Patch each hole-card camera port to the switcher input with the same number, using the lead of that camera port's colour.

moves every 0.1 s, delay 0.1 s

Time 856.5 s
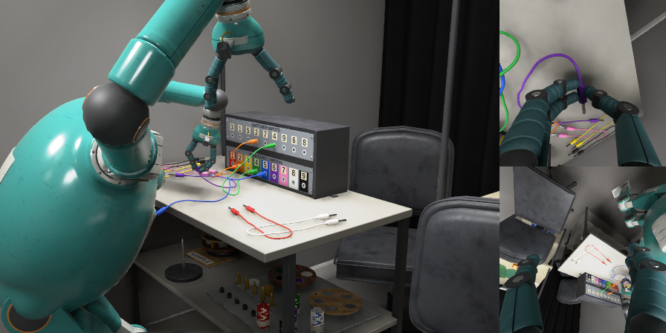C513 R498526490515594531404506527126t500425646i512574647m488574647e450527440 L457602671470594515405469504005t500510644i512488646m488488646e414542705

L534501467505536509500e569493473
L538501474506536508500e560480467
L541501482507536507500e550476464
L540505491507534506500e538477466
L536512499507531504500e526480472
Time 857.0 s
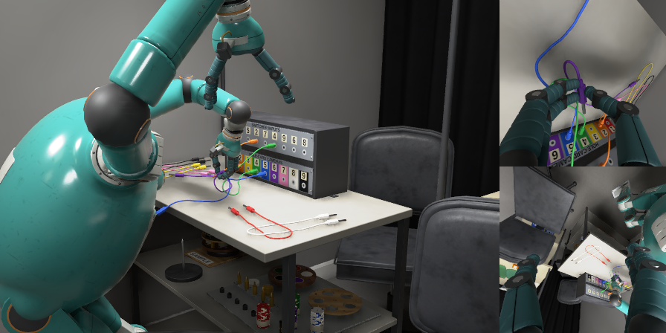C513 R498526490515594531404506527126t500425646i512574647m488574647e451527440 L477602656475586545434451557005t500510644i512488646m488488646e450538690

L527520502505523502500e518487479
L516524503503514501500e513497486
L507520502502507500500
L502512501
L499505500
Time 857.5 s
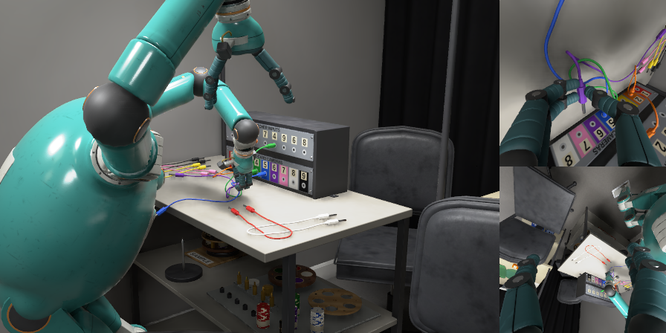C513 R498526490515594531404506527126t500425646i512574647m488574647e450527440 L490611657490580559461442572005t500510644i512488646m488488646e460533680

hold
hold
hold
L502500502
L504500505
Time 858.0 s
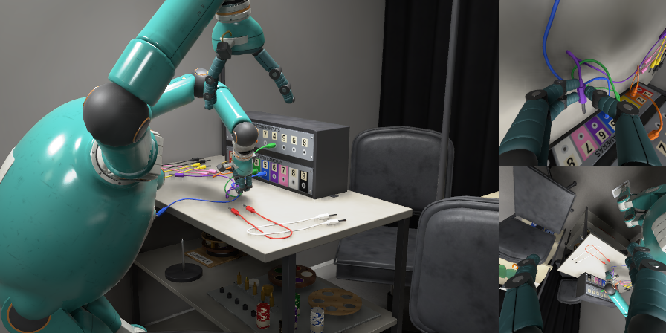C513 R498526490515594531404506527126t500425646i512574647m488574647e450527440 L490613657491580559461442572005t500510644i512488646m488488646e460534680

L508500510
L512500515
L514500519
L514500520
L515500520
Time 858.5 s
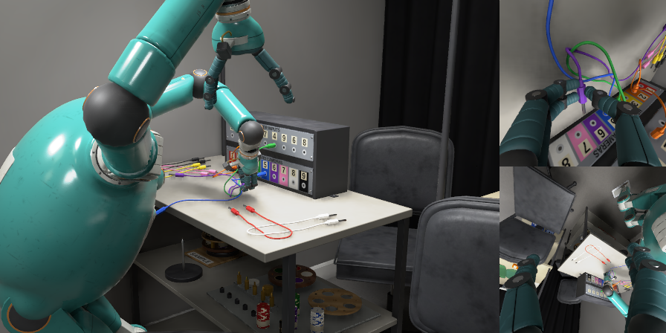C513 R498526490515594531404506527126t500425646i512574647m488574647e450527440 L495613663491580559461443572005t500510644i512488646m488488646e458534682

L515500520
L515500519
L515500519
L514500519
L513500517e500500500
